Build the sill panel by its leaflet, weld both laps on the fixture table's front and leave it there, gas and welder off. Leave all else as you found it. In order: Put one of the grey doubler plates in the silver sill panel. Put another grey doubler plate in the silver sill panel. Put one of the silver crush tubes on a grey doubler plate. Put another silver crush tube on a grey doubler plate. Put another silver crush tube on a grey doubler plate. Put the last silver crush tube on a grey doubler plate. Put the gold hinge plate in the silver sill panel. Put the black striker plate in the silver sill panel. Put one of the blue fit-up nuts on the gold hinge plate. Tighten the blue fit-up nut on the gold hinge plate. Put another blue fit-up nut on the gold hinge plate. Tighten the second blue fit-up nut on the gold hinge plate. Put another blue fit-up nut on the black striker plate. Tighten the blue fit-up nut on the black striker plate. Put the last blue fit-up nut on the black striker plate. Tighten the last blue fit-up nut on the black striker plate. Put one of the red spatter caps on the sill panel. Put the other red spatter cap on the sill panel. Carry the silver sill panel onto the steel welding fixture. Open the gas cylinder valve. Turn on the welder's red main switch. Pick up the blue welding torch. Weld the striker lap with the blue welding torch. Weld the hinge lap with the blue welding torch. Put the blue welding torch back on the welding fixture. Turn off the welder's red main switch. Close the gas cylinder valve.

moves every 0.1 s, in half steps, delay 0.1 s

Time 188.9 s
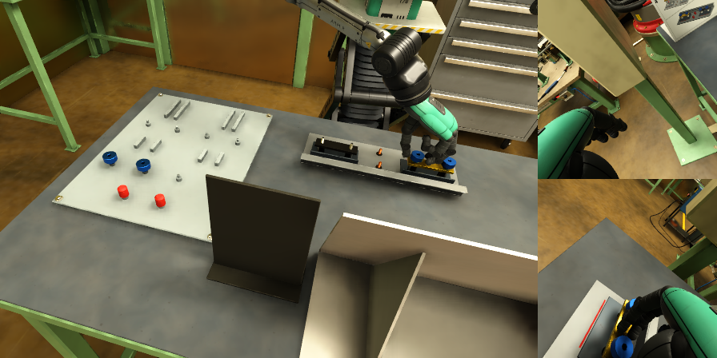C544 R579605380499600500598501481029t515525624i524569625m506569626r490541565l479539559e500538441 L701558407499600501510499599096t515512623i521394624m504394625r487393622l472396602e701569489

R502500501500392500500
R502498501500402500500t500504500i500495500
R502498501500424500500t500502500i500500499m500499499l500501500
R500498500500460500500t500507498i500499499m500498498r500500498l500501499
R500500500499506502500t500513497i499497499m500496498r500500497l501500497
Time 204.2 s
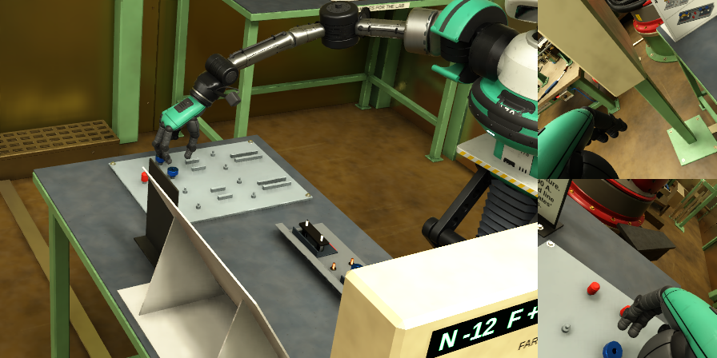C530 R471741692500600500413500451035t515522624i524572625m506572625r490540566l478539559e560673751 L674700535500600501578499562096t515512623i521394624m504394625r487393622l472396602e733710592

R500500500
hold
hold
R499514498
R497526499
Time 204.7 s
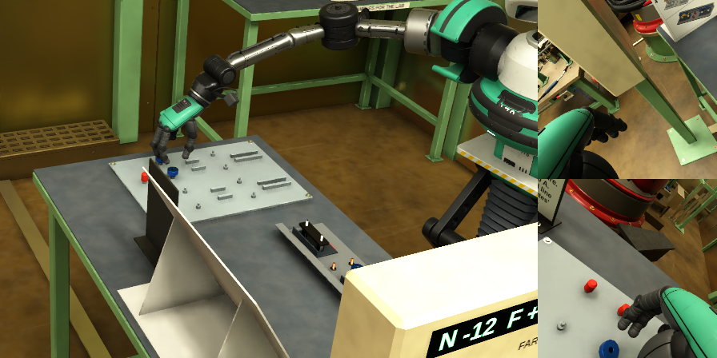C530 R471742692500600500413500451035t515522624i524572625m506572625r490540566l478539559e560674750 L674700535500600501578499562096t515512623i521394624m504394625r487393622l472396602e733710592

R497534499
R498530501t500502500i500498500m500498500
R500528500i499499500m500499500
R500524500t501507499i499497500m500498500r500501499l501500499
R501516502t500499500i499500500m500500501r500501500l501500500
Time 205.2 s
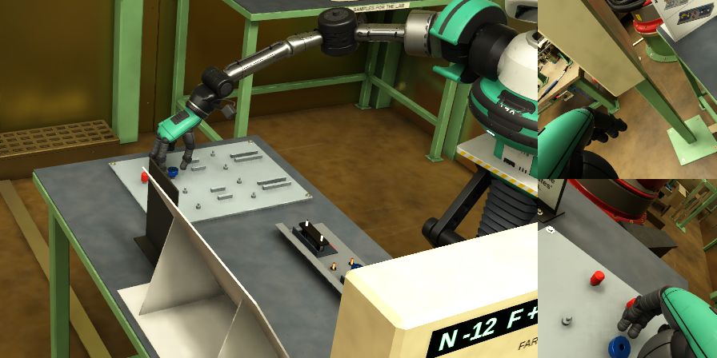C530 R470749692500600500413500451032t515523624i524571625m506571625r490540566l478539559e560677747 L674700535500600501578499562096t515512623i521394624m504394625r487393622l472396602e733710592

Rt500503500i500498500m500498500
Rt500500501m500498500r500500501
Rt500502500
Rt500506499i500497500m500496499r500500498l500500498
Rt500504500i500496500m500496500r500499500l500499500
Rt500503500i500496500m500496500l500500501
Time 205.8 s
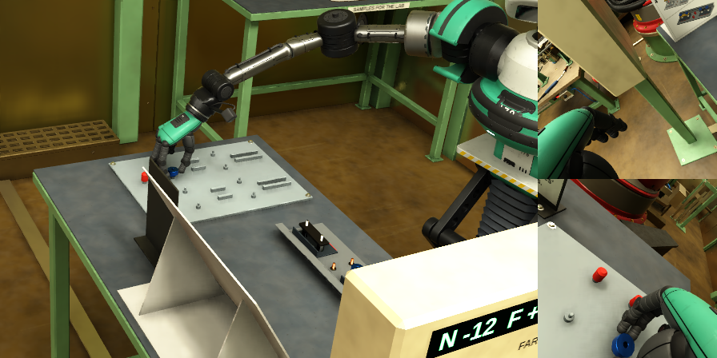C530 R470751692500600500413500451023t515529624i523567625m506567625r490541565l479539558e560678747 L674700535500600501578499562096t515512623i521394624m504394625r487393622l472396602e733710592

Rt500498500i500498500m500499500r500500501
R500500500t500503499
Rt501508498i500498499m500498499r500500498l500500498
Rt501511498i500496499m500496499r500500497
Rt501509498r500500497l501500497
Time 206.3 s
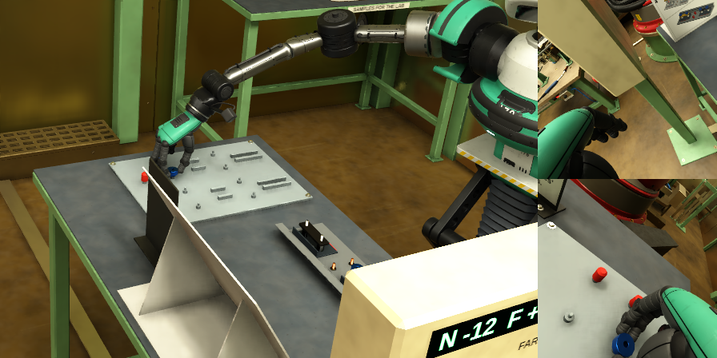C530 R470751692500600500413500451020t515530624i524565625m506565625r490540565l479539559e560678747 L674700535500600501578499562096t515512623i521394624m504394625r487393622l472396602e733710592

Rt500509498i499494499m499494498r500500497
Rr500500497l501501498
Rr500500497l500500498
Rt501510497r500500497l500500498
hold
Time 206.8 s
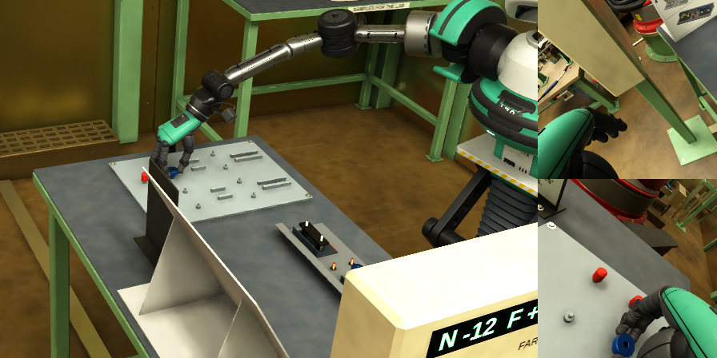C530 R470751692500600500413500451019t515530624i524564625m506564625r490540560l479540555e560678747 L674700535500600501578499562096t515512623i521394624m504394625r487393622l472396602e733710592

Rr500501497l500501498
hold
R499502498
Rr499501499l500501498
hold
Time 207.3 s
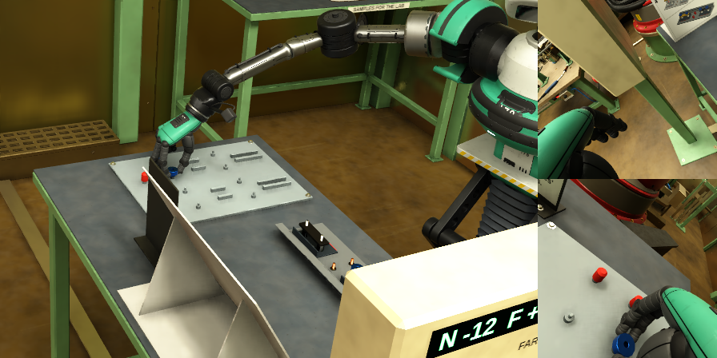C530 R470751692500600500413500451019t515530624i523564625m506564625r491541557l479541552e560678747 L674700535500600501578499562096t515512623i521394624m504394625r487393622l472396602e733710592

hold
R500484500500498500500r500502499e500486504
R502466499500494500500
R505448496500484500500
R512446493499472498500
R525450483499462498500
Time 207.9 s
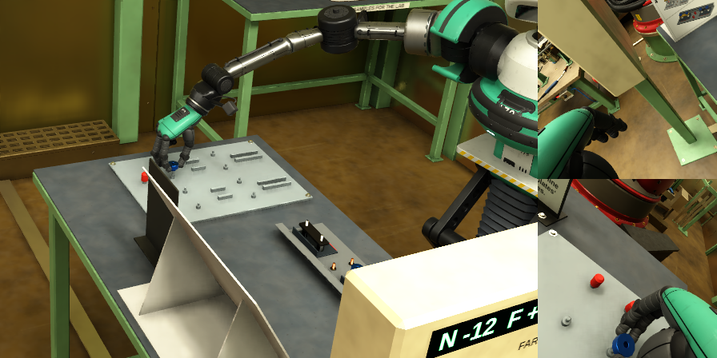C530 R471746692500600500415500447019t515531624i523564625m506564625r490543556l478542551e560675748 L674700535500600501578499562096t515512623i521394624m504394625r487393622l472396602e733710592

R537460475500460500500
R555478461500460500500
R565490455500460500500
R574498449499460498500
R573498447499460498500
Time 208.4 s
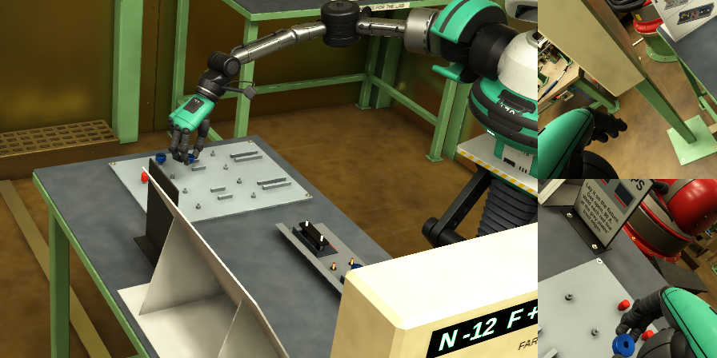C530 R481737684499600501437500422019t515531624i523564625m506564625r490543556l478542551e561673753 L674700535500600501578499562096t515512623i521394624m504394625r487393622l472396602e733710592

R573500447499460498500
R573500447499458498500
R576500448499460498500e499498498
R575500446500460500500e498498494
R573498447500460500500e495500489
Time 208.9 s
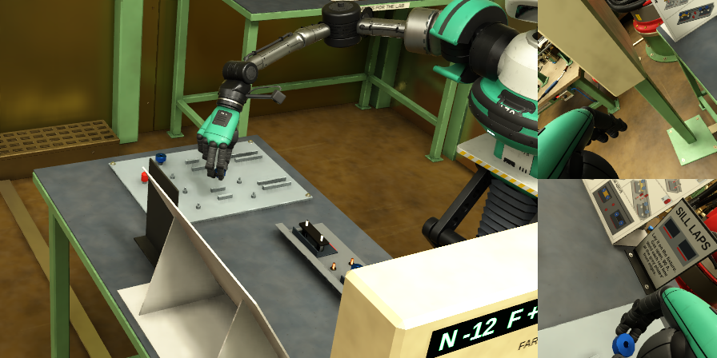C530 R500738671500600500468500405019t515531624i523564625m506564625r490543556l478542551e562674754 L674700535500600501578499562096t515512623i521394624m504394625r487393622l472396602e733710592

R575500446499458498500
R574498449499460498500
R575500446499460498500
R573498447500460500500
R573500447500460500500
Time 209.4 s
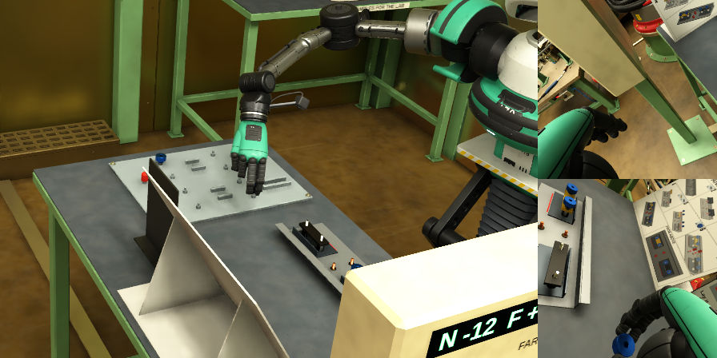C530 R518737658500600500503500400019t515531624i523564625m506564625r490543556l478542551e561675750 L674700535500600501578499562096t515512623i521394624m504394625r487393622l472396602e733710593

R574500449500460500500
R574500449499460498500e488506462
R575498446499460498500
R573498447500460500500
R574504449500460500500
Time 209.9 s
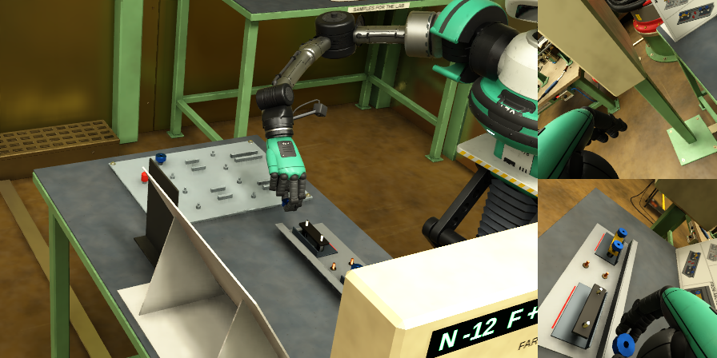C530 R537737644500600500537500407019t515531624i523564625m506564625r490543556l478542551e558677741 L674700535500600501578499562096t515512623i521394624m504394625r487393622l472396602e733710592

R570510450500460500500
R560514457499466498500
R545516468499474498500
R525514483500486500500
R510508493
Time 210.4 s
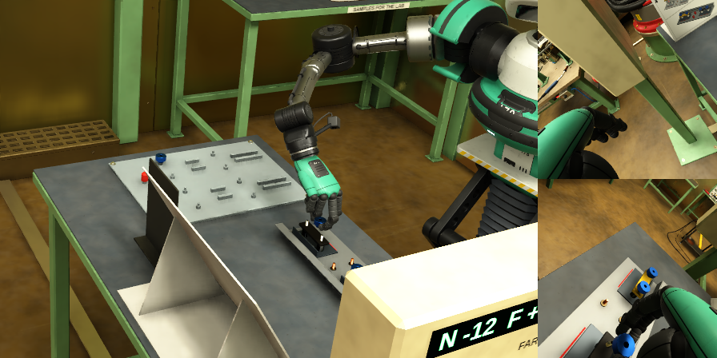C530 R553740633500600500564500423019t515531624i523564625m506564625r490543556l478542551e556681729 L674700535500600501578499562096t515512623i521394624m504394625r487393622l472396602e733710592

hold
hold
Rt500510497i499494498m501496499
hold
R500500500
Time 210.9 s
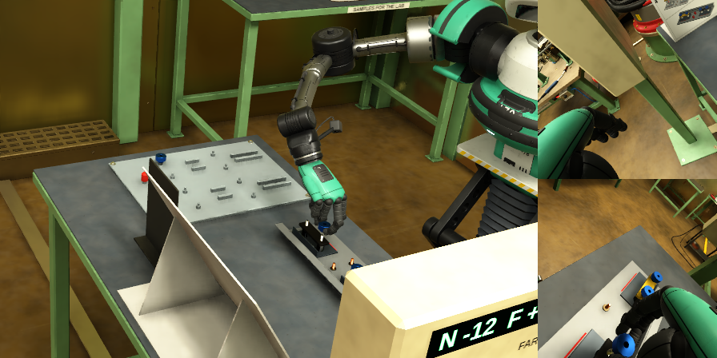C530 R554741632500600500566500425019t515531624i523564625m506564625r490543556l478542551e556682728 L674700535500600501578499562096t515512623i521394624m504394625r487393622l472396602e733710592

R498504501t501508498i499496499m500496499
R499508503t502509498
R499512503e500498500
R501512502e499498498
R501510502
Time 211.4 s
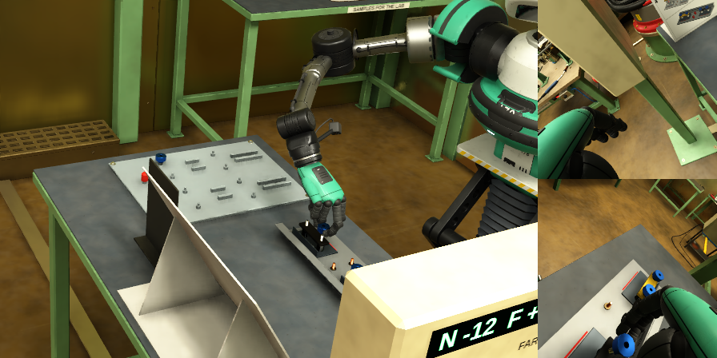C530 R554743632500600500566500424019t515530624i523564625m507565625r490543556l478542551e556682728 L674700535500600501578499562096t515512623i521394624m504394625r487393622l472396602e733710592

R500510500
R500512500
R500514500
R500514500500510500500
R500506500500530500500
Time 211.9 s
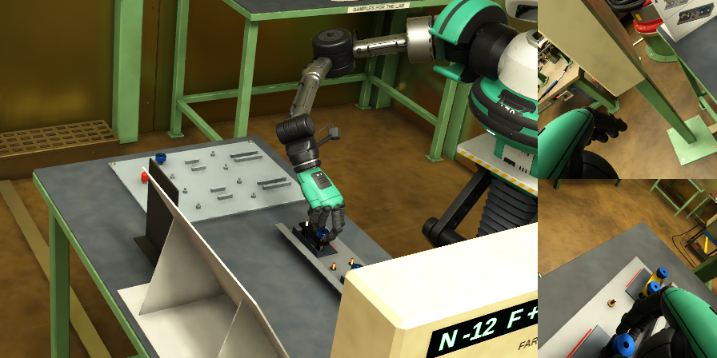C530 R554746632500600500566500424019t515530624i523564625m507565625r490543556l478542551e557683727 L674700535500600501578499562096t515512623i521394624m504394625r487393622l472396602e733710593

R500502500500554500500t502510497
R498504501500574500500t502511497i499494498m499495498
R498504501500586500500t502513497m499494498
R498502501500588500500i499493498
R498502501500584500500t501513496m500494498
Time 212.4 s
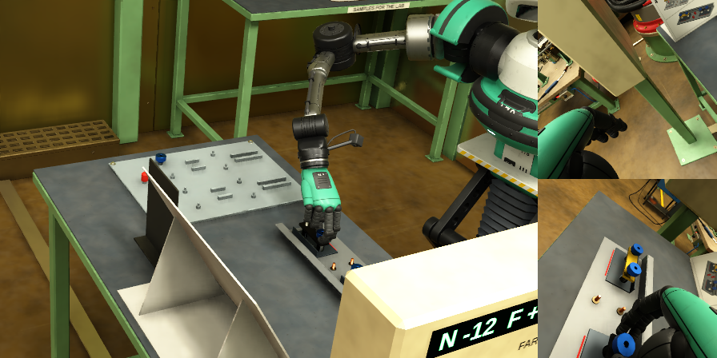C530 R554746632500600500523500403018t515531624i523564625m506564625r490543556l478542551e557681736 L674700535500600501578499562096t515512623i521394624m504394625r487393622l472396602e733710593

R498504501500586500500
R498504501501590502500
R498502501501596502500
R496502502501602502500
R496502500501606502500
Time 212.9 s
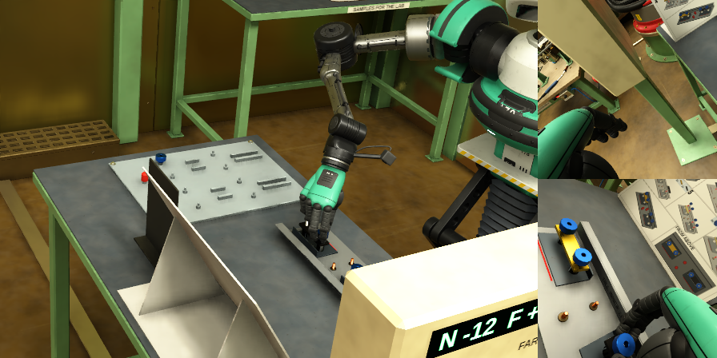C530 R554746632501600500450501413018t515531624i523564625m506564625r490543556l478542551e559684737 L674700535500600501578499562096t515512623i521394624m504394625r487393622l472396602e733710593

R496502502501610502500e504540424
R496502502501610502500
R494502502503610501500
R497502503503602501500e520536409
R497502503503582501500
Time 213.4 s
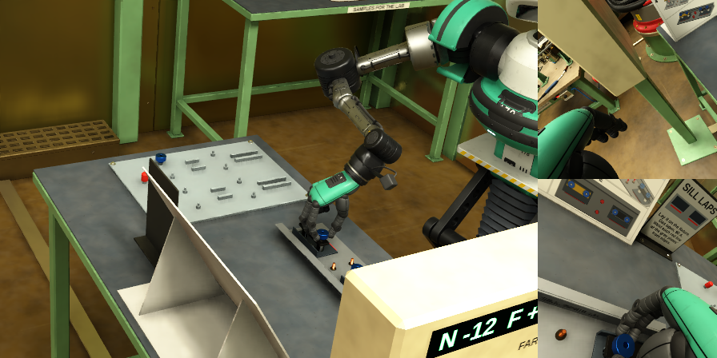C530 R554747632501600499401500487018t515530624i523563625m506563625r490543556l478542551e561694720 L674700535500600501578499562096t515512623i521394624m504394625r487393622l472396602e733710592

R497502503503554501500
R498502505503528501500
R498502505i499496499
hold
hold
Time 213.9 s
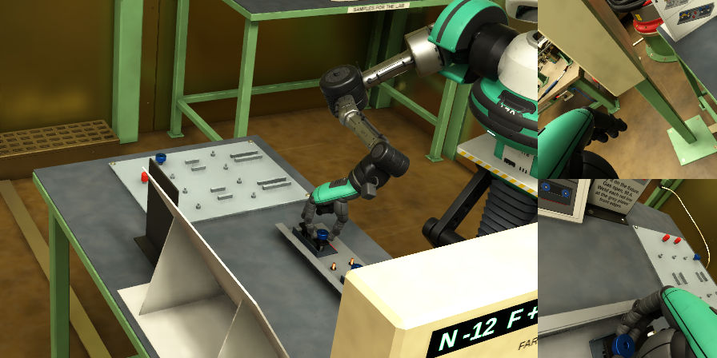C530 R554747632500600499404500529018t515530624i523562625m506563625r490543556l478542551e564698709 L674700535500600501578499562096t515512623i521394624m504394625r487393622l472396602e733710592

R497500503502478499500t501510498i500497499m500497499
R497500503502454499500t500502500i500499500m500499500
R499500503500424500500t500499500i500501500m500501500e478470566
R498498501500402500500t499499500i500501500m500502500
R500496500500390500500t499499500i500502500m500503500
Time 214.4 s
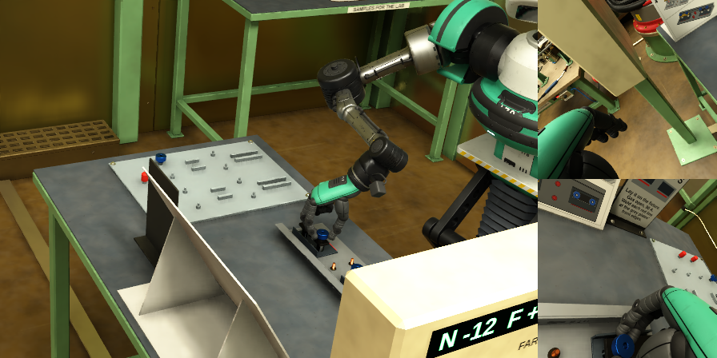C530 R554747632500600500400500501021t516528624i523564625m506563625r490543556l478542551e561696715 L674700535500600501578499562096t515512623i521394624m504394625r487393622l472396602e733710592

R502496499500386500500t500498500i500502500m500503500
R502498499500386500500t500498499i500502500e492454582
R500498500499388498500i500502500m500502500
R500498500497396499500t500499500i500502500r500499502l500499501
R498498501497404499500i500502500r500498506l500498505e493460525
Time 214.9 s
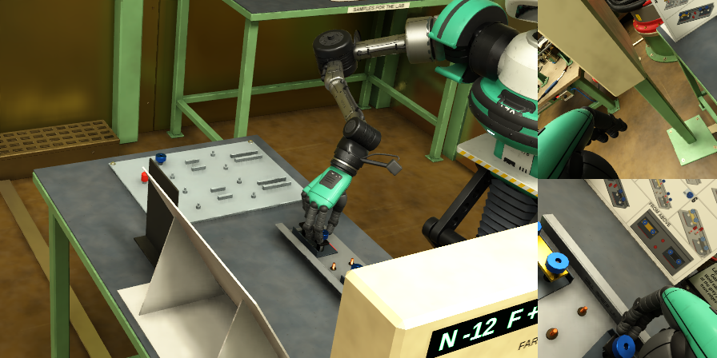C530 R554747632500600502441501419026t515526624i523566625m506567625r490543556l478542551e558685735 L674700535500600501578499562096t515512623i521394624m504394625r487393622l472396602e733710592

R498498501497408499500m500501500r500499504
R497496499497412499500r500497504
R499496498497412499500r500498504l501499503
R500496500499408498500l501499503
R500496500499404498500
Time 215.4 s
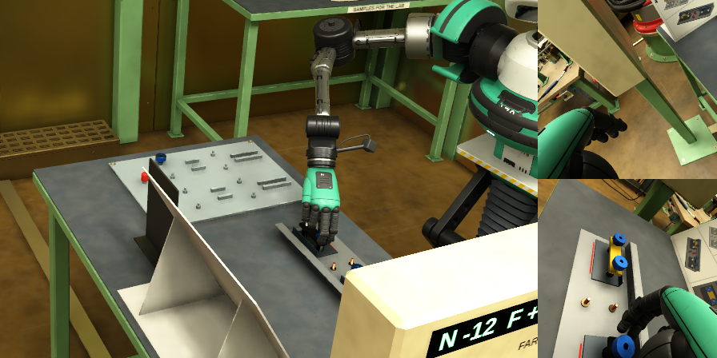C530 R554746632499600501516501401029t515525624i523568625m506569625r490539563l478539556e557679736 L674700535500600501578499562096t515512623i521394624m504394625r487393622l472396602e733710592

R501498497499400498500r500501501l500500502
R501500497499394498500r500501502e500516413
R502498499499390498500t500505500i500496500m500495500
R502496499499388498500
R502498499500402500500i500496500m500495500e511494399
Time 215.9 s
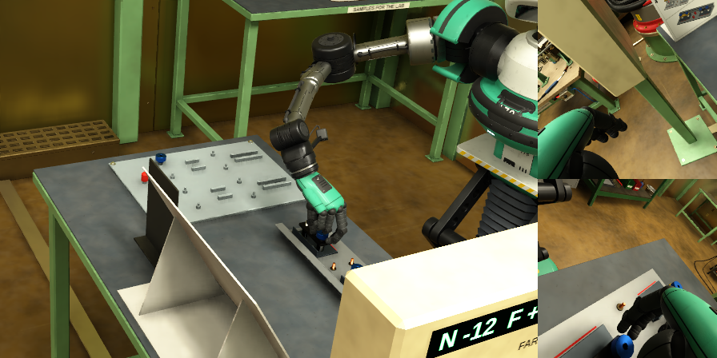C530 R554746632500600500586500449027t515526624i523568625m506568625r490540566l478539559e556683718 L674700535500600501578499562096t515512623i521394624m504394625r487393622l472396602e733710592

R502498499502426499500t500501500i501500500m499500500
R500498500503470501500t500507498i500499499m500499499r500500498l501501499
R500500500503516501500t500512496i499497498m500497498r500500497l501500497
R500500500501558502500t500514496i499495499m500496498r500500497l501500497
R501498502500590500500t501514496i499495499m500496498r500500497l501500497e487500591
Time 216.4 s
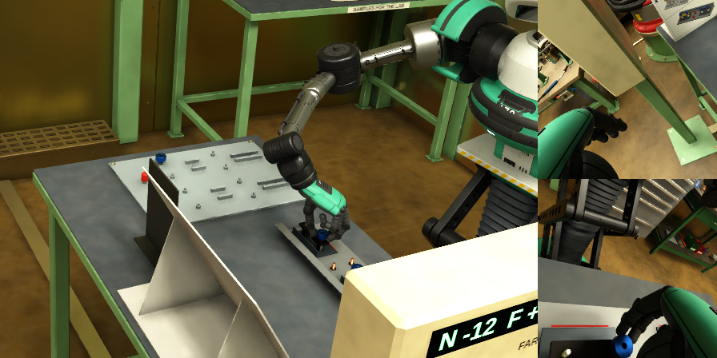C530 R554746632500600500600500491020t515529624i523564624m506563624r490540565l479539558e558683705 L674700535500600501578499562096t515512623i521394624m504394625r487393622l472396602e733710592

R503498501500606500500m500496499r500500497
R503498501500612500500r500500497l500500498
R502498499500610500500r500500497l500500498
R502498499498604501500t503513497l500500498e501476578
R502498499498598501500r500501497l500501498
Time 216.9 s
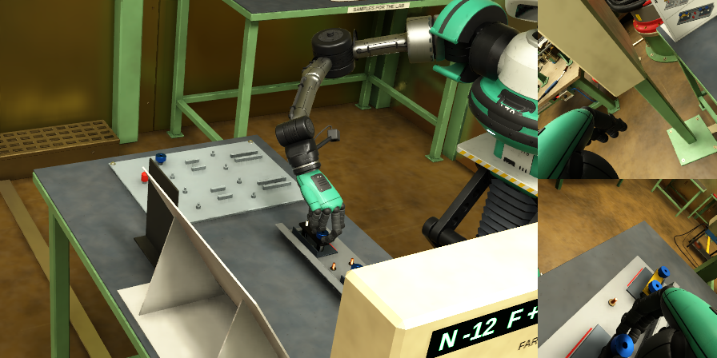C530 R554746632500600501559501419019t514529624i523563625m506563624r490540560l479539554e557682728 L674700535500600501578499562096t515512623i521394624m504394625r487393622l472396602e733710593

R502498499498592501500
R504498498500586500500e506500528
R504500498500586500500r499501499l500501499
R504500498498588501500
R501498497498592501500
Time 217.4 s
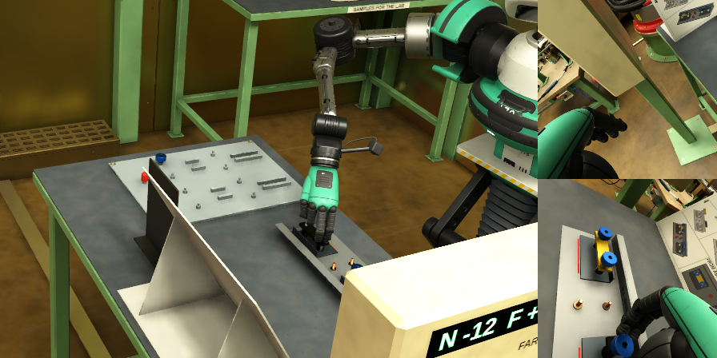C530 R554746632500600501485501401019t515530624i523563625m506563624r490541557l479540552e557679738 L674700535500600501578499562096t515512623i521394624m504394625r487393622l472396602e733710592

R501498497498600501500r500501499l500501499
R501498497499608503500e502536443
R500498496499612503500
R500498496501614502500
R500498496501614502500e513540399
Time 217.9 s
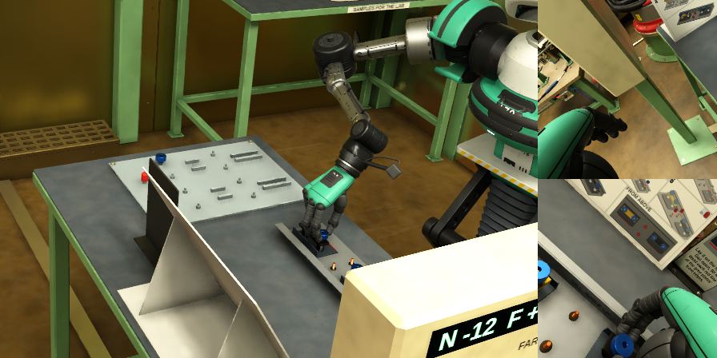C530 R554746632501600500415501447019t515530624i523563625m506563624r490542556l478542551e558687729 L674700535500600501578499562096t515512623i521394624m504394625r487393622l472396602e733710592

R501498497501608502500
R499498498501586502500
R499498498501560502500t504513496m499495498r500501500
R499498498501532502500
hold
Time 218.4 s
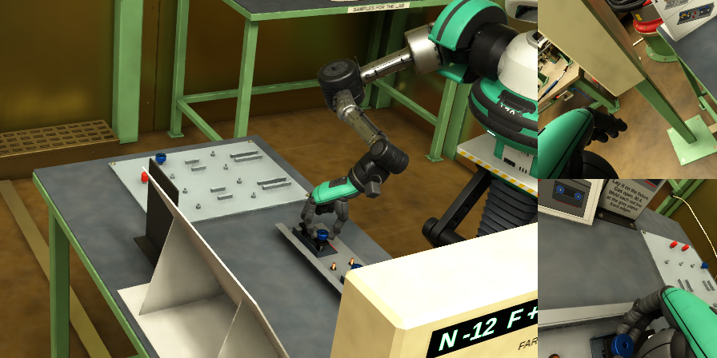C530 R554746632500600500403500524019t514530624i523563625m506563624r490542556l478542551e562696710 L674700535500600501578499562096t515512623i521394624m504394625r487393622l472396602e733710592

hold
R497498499500478500500t503508498i500496499m500496499
R497498499500454500500t501502500i500499500m500499500e483478538
R497498499500424500500t500499500i500501500m500501500
R499498498500402500500t499499500i500502500m500502500
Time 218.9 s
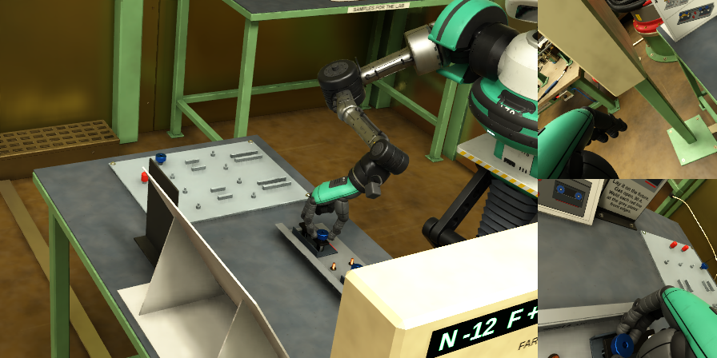C530 R554746632500600500401500515019t516529624i523564625m505563624r490543556l478542551e562695712 L674700535500600501578499562096t515512623i521394624m504394625r487393622l472396602e733710592

R500500500500390500500t499499500i500502500m500503500e482460595
R500500500498388501500t499498500i500502500m500503500
R500498500497388499500i500501500m500502500
R499498503499390498500
R499498503499396498500t500499500r500499502l500499501e496458547
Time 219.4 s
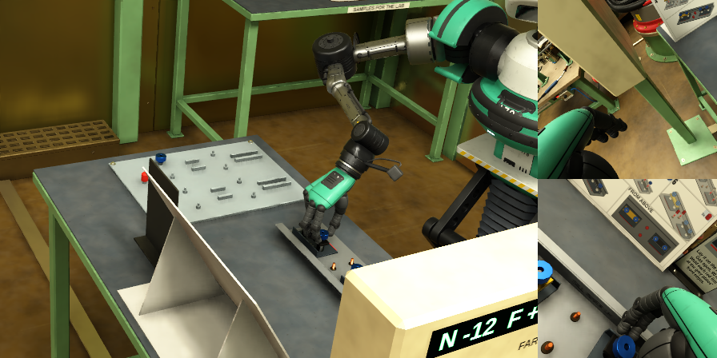C530 R554747631500600501427501431026t515526624i523567625m505567625r490543556l478542551e558686732 L674700535500600501578499562096t515512623i521394624m504394625r487393622l472396602e733710592

R498500501497404499500i500501500m501501500r500500504l501497503e493454525
R499498498497410499500t500499500r500499504l500499504
R497498499497414499500i500502501m501501501r500497504l500499503
R500498500499416498500m500501501r500498504l500501504
R498498501499414498500i500501500r500498503l501499504
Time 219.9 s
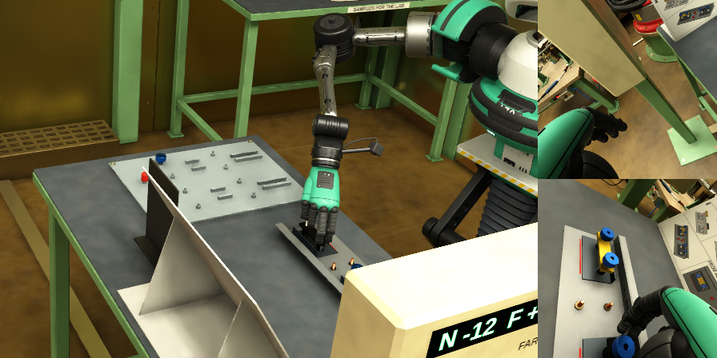C530 R554746632499600501501501400028t515525624i523568625m506568625r490541561l478540555e557677737 L674700535500600501578499562096t515512623i521394624m504394625r487393622l472396602e733710592

R500498500499408498500r500500502l501499504
R501498497499400498500r500500502
R501500497499394498500
R502500499499390498500t500505500i500496500m500494500r500501502e501508400
R502500499502388499500
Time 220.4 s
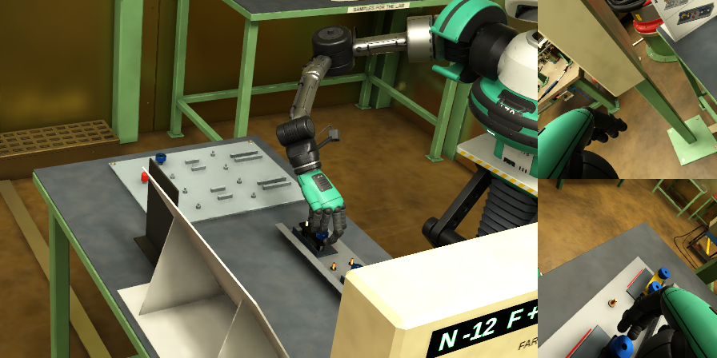C530 R554746632499600500573500432029t515525624i523569625m506569626r490540565l479539559e556682724 L674700535500600501578499562096t515512623i521394624m504394625r487393622l472396602e733710592

R500496500500400500500t500505500i500496500
R502498499502424499500t500502499i501500500m500499499
R503500501503464501500t500507498i500499499m500498498r500500499l500500499
R501500502503510501500t501511497i499496499m500496498r500500497l500500497
R499500503503554501500t501515496i499495499m500495498l501500497
